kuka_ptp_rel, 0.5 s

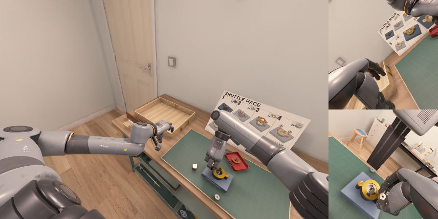R joints 75 13 -68 48 106 -103 -120, 545 7 876, 0 0 -100, -99 16 0, 13, tips 17 32 123, 25 62 125, 6 62 125, -13 40 66. L joints 10 84 -42 125 2 -36 74, 549 280 925, 34 4 -94, -92 21 -33, 69, tips 16 -4 124, 27 -89 125, 6 -89 125, -13 -40 67. Torso joints 668. Camera 126 44 1440, 71 41 -57, 50 -87 0

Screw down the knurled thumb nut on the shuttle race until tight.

R: PTP_REL {A1 -4.51, A2 10.06, A3 2.05, A4 13.45, A5 3.73, A6 12.84, A7 22.84}
R: GRIP(0.0)
R: SET_thumb({thumb_x 2.7, thumb_y 17.7, thumb_z -9.3})
R: SET_index({index_x -0.1, index_y -10.1, index_z -3.3})
R: SET_middle({middle_x 0.0, middle_y -9.0, middle_z -4.1})
R: SET_ring({ring_x -0.1, ring_y 0.1, ring_z -4.4})
L: PTP_REL {A1 -0.06, A2 0.10, A3 0.07, A4 0.05, A5 0.02, A6 0.05, A7 0.05}
L: GRIP(69.2)
